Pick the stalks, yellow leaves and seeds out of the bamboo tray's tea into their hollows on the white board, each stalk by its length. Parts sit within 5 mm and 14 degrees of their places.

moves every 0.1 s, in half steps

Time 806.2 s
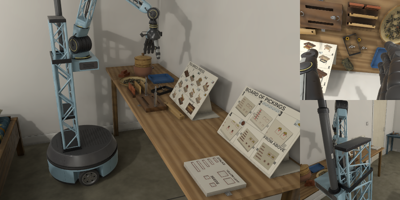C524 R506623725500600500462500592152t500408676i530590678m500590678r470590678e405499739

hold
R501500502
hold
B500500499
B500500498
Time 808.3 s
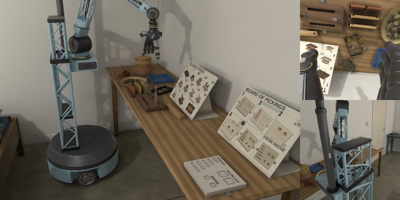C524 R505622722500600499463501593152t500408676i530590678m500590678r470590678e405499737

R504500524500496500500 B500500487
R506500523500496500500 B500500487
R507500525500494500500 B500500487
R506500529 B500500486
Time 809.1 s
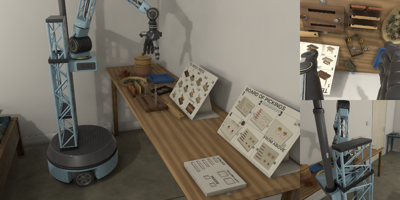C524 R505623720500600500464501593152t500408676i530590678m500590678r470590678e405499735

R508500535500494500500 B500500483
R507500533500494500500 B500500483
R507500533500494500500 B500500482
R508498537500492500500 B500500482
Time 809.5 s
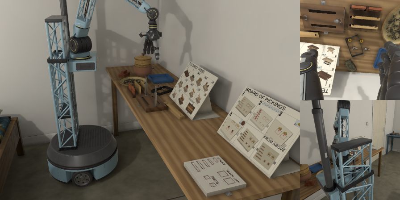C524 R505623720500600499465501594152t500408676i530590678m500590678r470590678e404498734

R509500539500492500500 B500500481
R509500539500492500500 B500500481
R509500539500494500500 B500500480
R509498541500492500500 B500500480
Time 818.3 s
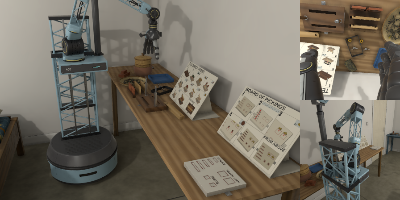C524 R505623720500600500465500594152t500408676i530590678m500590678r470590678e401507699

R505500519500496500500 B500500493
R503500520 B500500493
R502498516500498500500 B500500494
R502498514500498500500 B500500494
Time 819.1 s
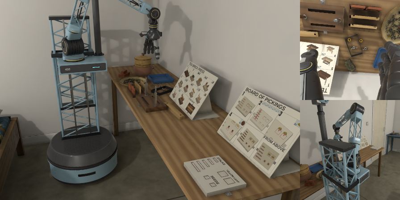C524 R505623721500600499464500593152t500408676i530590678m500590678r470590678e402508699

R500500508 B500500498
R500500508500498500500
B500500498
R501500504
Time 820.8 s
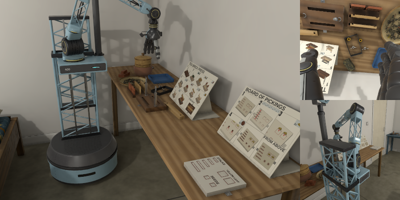C524 R506623722500600499463501593152t500408676i530590678m500590678r470590678e403508698

B520500500
B527500500
B534500500
B540500500
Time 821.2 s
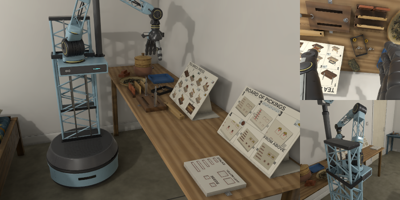C524 R510623710500600499463501593152t500408676i530590678m500590678r470590678e406508688

B546500500
B552500500
B557500500
B562500500
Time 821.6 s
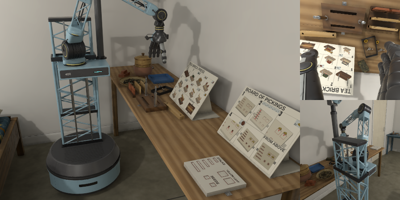C524 R517623689500600499463501593152t500408676i530590678m500590678r470590678e412508669

B566500500
B570500500
B572500500
B574500500
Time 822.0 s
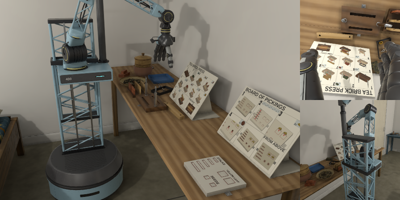C524 R526623662500600499463501593152t500408676i530590678m500590678r470590678e421508642

B576500500
B577500500
B577500500
B576500500
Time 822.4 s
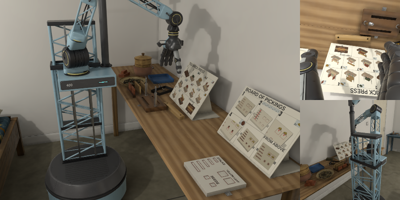C524 R536623632500600499463501593152t500408676i530590678m500590678r470590678e431508612

B575500500
B574500500
B571500500
B567500500
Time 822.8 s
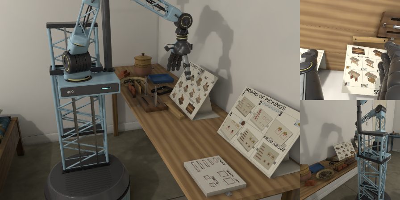C524 R545623603500600500463500593152t500408676i530590678m500590678r470590678e441508583

B563500500
B559500500
B554500500
B548500500
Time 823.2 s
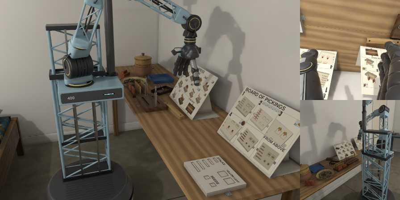C524 R553623581500600500463500593152t500408676i530590678m500590678r470590678e448508560

B542500500
B536500500
B530500500
B523500500
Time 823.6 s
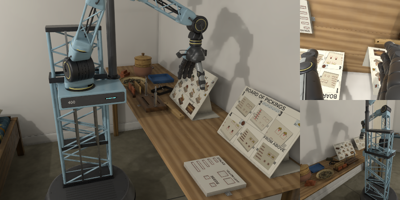C524 R557623568500600500463500593152t500408676i530590678m500590678r470590678e453508545

B515500500
B508500500
B502500502
B500500507
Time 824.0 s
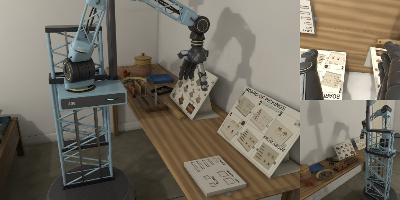C524 R558623565500600500462500593152t500408676i530590678m500590678r470590678e455508541

B499500514
B500500521
B500500529
B500500536
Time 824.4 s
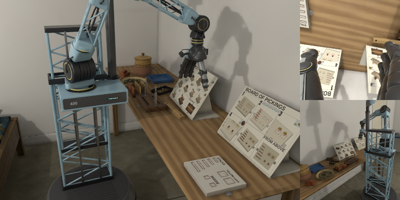C524 R560623576500600500456500590152t500408676i530590678m500590678r470590678e458508544

R501500502 B500500543
B500500549
R499500502 B500500555
B500500560
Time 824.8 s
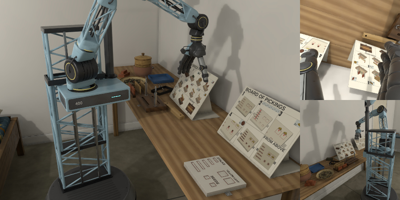C524 R562623599500600500444500583152t500408676i530590678m500590678r470590678e465508552

R499498502 B500500565
B500500570
B500500574
B500500577
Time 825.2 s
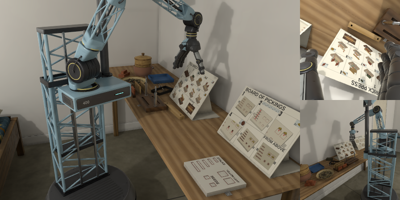C524 R559623632500600499428501570152t500408676i530590678m500590678r470590678e474508566

B500500580
B500500582
B500500583
B500500584
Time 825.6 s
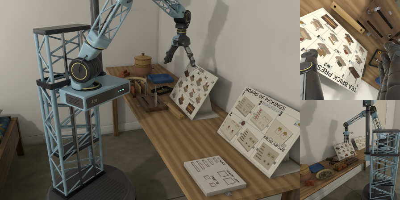C524 R548623667500600499414501551152t500408676i530590678m500590678r470590678e480508583

B500500585
B500500584
B500500582
B500500580
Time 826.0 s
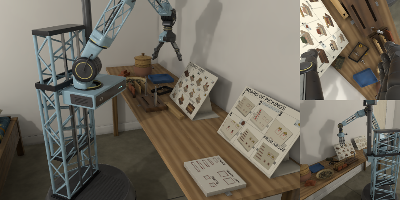C524 R528623700500600500404501529152t500408676i530590678m500590678r470590678e482508602

B500500578
B500500575
B500500572
B500500567
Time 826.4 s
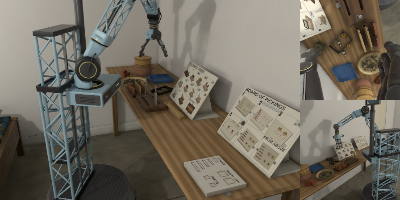C524 R504623724501600500400501508152t500408676i530590678m500590678r470590678e480508619

B500500562
B500500557
B500500551
B500500545
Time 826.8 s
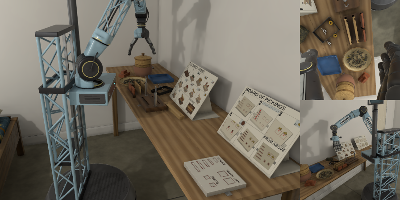C524 R483623739501600500400501492152t500408676i530590678m500590678r470590678e476508632

R501500498 B500500538
B500500531
B500500524
R502500499 B500500517
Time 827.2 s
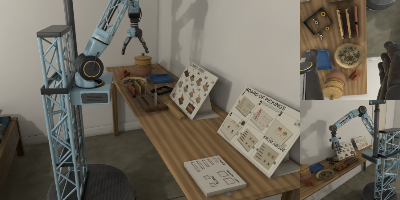C524 R472623745501600500401501484152t500408676i530590678m500590678r470590678e473508639

R504500499 B500500510
hold
hold
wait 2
Ri500505498r500505498
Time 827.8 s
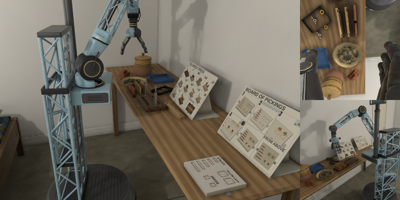C524 R470623746501600500401501483152t500408676i530590678m500590678r470590678e472508640

Ri500516492r500516492
Ri500522488r500522488
Ri500522486r500522486
Ri500516489r500516489
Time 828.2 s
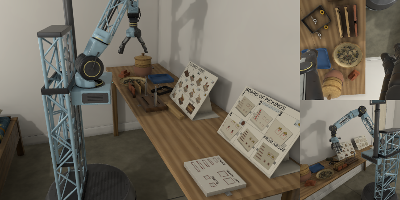C524 R471623746501600500401501483152t500407676i530611667m500590678r470611667e472508640

Ri500512491r500512491
Ri500508494r500508494
Ri500505496r500505496
R499500502t500501500m500499500
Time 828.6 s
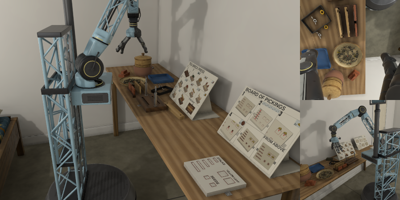C524 R471623746501600500401501483152t500407676i530624657m500590678r470624657e472508640

R495508514500508500500t500505500m500495500
R492520529500518500500t500508500m500492500
R488532545498532501500t500510500m500491500
R484540556500546500500t500510499m500491499
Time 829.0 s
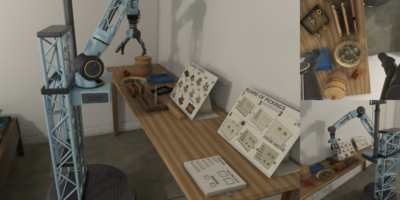C524 R469626751500600499400500495143t500416676i530624657m500582679r470625657e473511646

R482544563500558500500t500509499m500490499
R481544566500564500500t500507500m500490500
R480546570502568499500t500506500m500490500
R481550574502566499500t500507500m500489500
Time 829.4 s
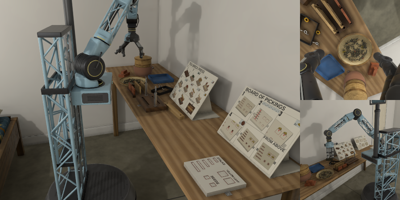C524 R466636765500600499408500539120t500425676i530624657m500569678r470625657e471517661

R479550574502548499500t500507500m500489500
R481550574502528499500t500508500m500489500
R481544567t500508499m500489500
R485538558t500508500m500489500
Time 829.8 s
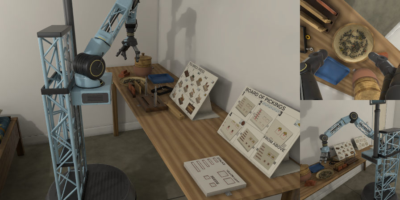C524 R461646780500600499420500560098t500434676i530624657m500555678r470625657e469527677

R488532545502500499500t500509500m500488496
R491524536t500509500m500488491
R493514521t500509500m500489486
R498504507t500509500m500490487
